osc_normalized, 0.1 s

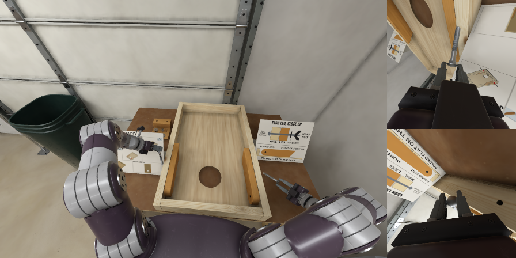R 411 -457 115, 77 42 -47, -63 42 -65, 26. L 503 261 227, 38 -54 -75, 32 84 -44, 26. Base. Camera 22 6 930, 68 7 -73, 9 -100 0

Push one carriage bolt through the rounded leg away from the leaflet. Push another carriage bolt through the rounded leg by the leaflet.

[-0.119, -0.054, -0.092, -0.078, -0.009, 0.137, 0.75, -0.099, 0.108, -0.086, -0.068, 0.089, 0.134, 0.75, 0.000, 0.000, 0.000]
